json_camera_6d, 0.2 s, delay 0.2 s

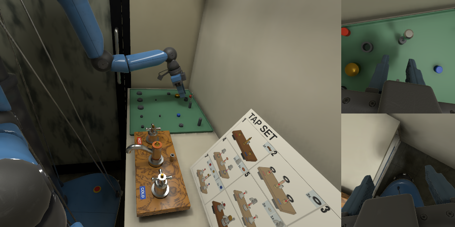R -133 280 239, 8 91 42, -66 36 -66, 94. L 68 -111 949, 33 82 47, -15 53 -83, 33. Base. Camera 511, 11 -82 -56
{"right": {"position": [-0.133, 0.280, 0.239], "rotation": [0.749, 0.223, -0.623, -0.658, 0.361, -0.661], "gripper": 0.094}, "left": {"position": [0.068, -0.111, 0.949], "rotation": [0.932, -0.204, -0.298, -0.150, 0.534, -0.832], "gripper": 0.033}, "base": [0.000, 0.000, 0.000]}

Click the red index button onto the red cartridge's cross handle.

{"right": {"position": [-0.133, 0.280, 0.239], "rotation": [0.749, 0.224, -0.623, -0.658, 0.360, -0.661], "gripper": 0.094}, "left": {"position": [0.116, -0.143, 1.032], "rotation": [0.914, -0.360, -0.187, 0.051, 0.560, -0.827], "gripper": 0.033}, "base": [0.000, 0.000, 0.000]}
